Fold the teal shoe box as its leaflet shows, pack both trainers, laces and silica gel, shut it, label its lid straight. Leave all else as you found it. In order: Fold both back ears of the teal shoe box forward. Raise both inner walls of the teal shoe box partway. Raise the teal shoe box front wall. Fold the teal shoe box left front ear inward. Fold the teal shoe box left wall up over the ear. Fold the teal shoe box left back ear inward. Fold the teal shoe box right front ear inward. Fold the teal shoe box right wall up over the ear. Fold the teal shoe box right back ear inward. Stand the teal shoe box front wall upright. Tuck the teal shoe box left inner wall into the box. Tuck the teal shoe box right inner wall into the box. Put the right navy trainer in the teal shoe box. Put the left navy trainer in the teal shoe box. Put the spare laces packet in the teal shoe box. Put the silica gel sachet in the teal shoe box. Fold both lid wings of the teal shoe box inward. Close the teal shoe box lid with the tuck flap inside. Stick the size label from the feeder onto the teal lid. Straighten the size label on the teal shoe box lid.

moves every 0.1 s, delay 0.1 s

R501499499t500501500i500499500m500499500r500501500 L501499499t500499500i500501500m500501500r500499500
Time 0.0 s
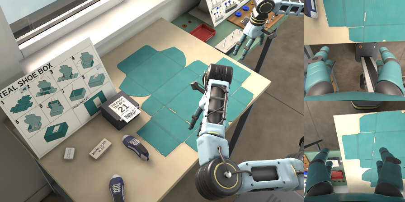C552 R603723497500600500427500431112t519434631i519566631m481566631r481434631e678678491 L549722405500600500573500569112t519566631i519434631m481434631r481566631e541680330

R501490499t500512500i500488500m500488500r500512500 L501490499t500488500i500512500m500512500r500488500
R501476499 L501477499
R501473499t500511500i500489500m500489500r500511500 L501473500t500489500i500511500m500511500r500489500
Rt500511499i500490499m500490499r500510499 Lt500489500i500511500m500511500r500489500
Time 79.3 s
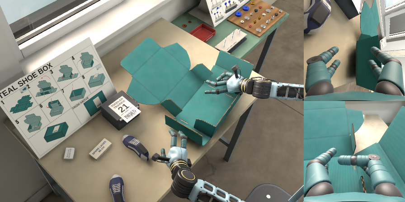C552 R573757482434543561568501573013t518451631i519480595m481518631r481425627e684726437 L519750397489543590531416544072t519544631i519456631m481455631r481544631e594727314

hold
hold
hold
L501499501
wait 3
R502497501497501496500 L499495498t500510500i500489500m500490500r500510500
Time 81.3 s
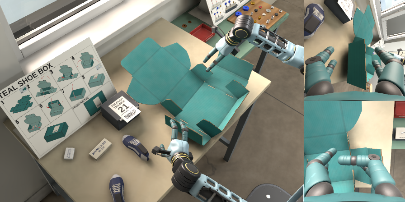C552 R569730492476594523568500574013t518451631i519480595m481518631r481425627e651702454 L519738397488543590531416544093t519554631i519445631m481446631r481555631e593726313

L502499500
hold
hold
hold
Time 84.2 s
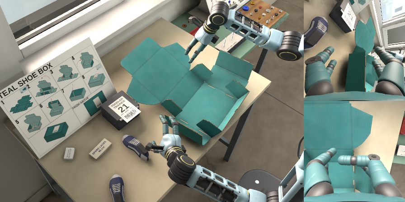C552 R549729501475595518559500581013t518451631i519480595m481518631r481425627e634700474 L510737402477543587526416548093t519554631i519445631m481446631r481555631e593726326

R495515505 L531458540467511502500
R495516506 L534459541465512503500
R495516505501499501500 L537467542466512503500
R496517504 L540479542468512503500
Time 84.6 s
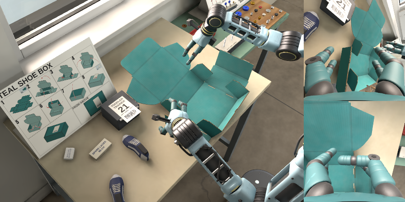C552 R547733503474595518559501581013t518451631i519480595m481518631r481425627e633700474 L519726414486569571534436569093t519554631i519445631m481446631r481555631e578722328

R497517503501500501500 L542497542473511502500
R499517502 L543512542477511501500
R500517500 L542526540482509500500
R502518499 L540534537485508499500
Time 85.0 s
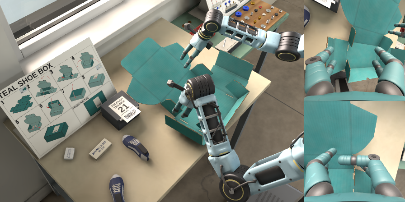C552 R545740504474595519558500581013t518451631i519480595m481518631r481425627e632700473 L533724428492589544545464582093t519554631i519445631m481446631r481555631e564715345

R503518498 L538541533486507498500
R504517497 L537545529486507498500
R506517496 L536549523485506498500
R507517495499500499500 L536551517485506498500
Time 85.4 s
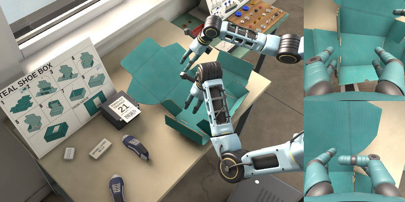C552 R545746504474595519558500581013t518451631i519480595m481518631r481425627e633702472 L546738441497597526552480583093t519554631i519445631m481446631r481555631e566715358

R508516495 L534553508483505499500
R508515495 L531551500483505499500
R506510496 L520536497488503500500
R504504498 L510517497494501500500
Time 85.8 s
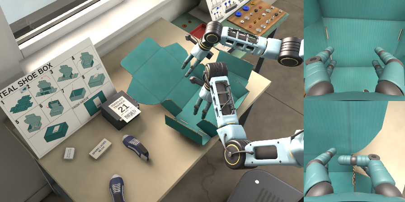C552 R548752503475595518558500581013t518451631i519480595m481518631r481425627e635705471 L558757445500600505557496582093t519554631i519445631m481446631r481555631e572716367

hold
hold
hold
hold
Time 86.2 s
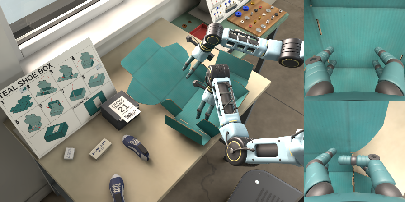C552 R548754502475595518558500581013t518451631i519480595m481518631r481425627e636706470 L561762444500600500558500581093t519554631i519445631m481446631r481555631e573716369

hold
hold
R500498498 L501500498
hold
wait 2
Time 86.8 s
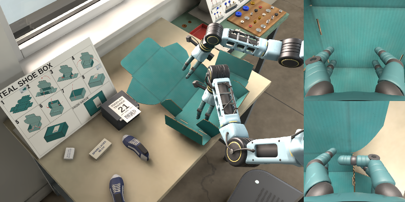C552 R548753502475595518558500581013t518451631i519480595m481518631r481425627e636706470 L561762444500600500558500581093t519554631i519445631m481446631r481555631e573716369

hold
L501509499
L501519499e500500499
L501524498500501500500
R502501499 L501520499
